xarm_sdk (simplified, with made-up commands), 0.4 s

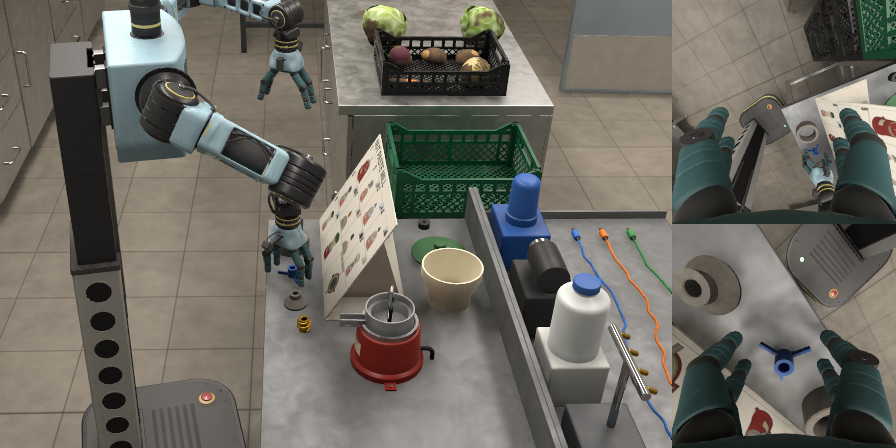R 346 -60 29, -1 0 -100, -66 75 0, 83, tips 18 -52 134, 19 47 135, -19 48 135, -19 -48 135. L 420 294 320, 0 0 -100, 81 -58 0, 112, tips 19 66 131, 19 -66 131, -19 -66 131, -19 66 131. Base. Camera -1 -1744 1292, 22 81 -55, 97 -25 2
right.set_servo_cartesian([346.3, -59.7, 28.8, 180.0, -0.4, -138.8])
right.set_gripper_position(630)
right.move_thumb(18.3, -52.1, 133.8)
right.move_index(18.6, 46.9, 135.0)
right.move_middle(-18.6, 47.6, 135.4)
right.move_ring(-18.6, -47.6, 135.4)
left.set_servo_cartesian([420.2, 294.1, 319.9, 180.0, -0.2, 54.4])
left.set_gripper_position(850)
left.move_thumb(18.6, 66.1, 131.0)
left.move_index(18.6, -66.1, 131.1)
left.move_middle(-18.6, -66.1, 131.1)
left.move_ring(-18.6, 66.1, 131.0)
base.move(0.0, 0.0, 0.0)

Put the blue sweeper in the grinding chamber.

right.set_servo_cartesian([346.2, -59.8, 24.5, 180.0, -0.2, -138.8])
right.set_gripper_position(820)
right.move_thumb(18.3, -62.1, 130.8)
right.move_index(18.6, 61.9, 131.0)
right.move_middle(-18.6, 61.6, 131.4)
right.move_ring(-18.6, -61.6, 131.4)
left.set_servo_cartesian([419.7, 294.2, 319.9, 180.0, -0.2, 54.2])
base.move(0.1, -0.1, 0.0)
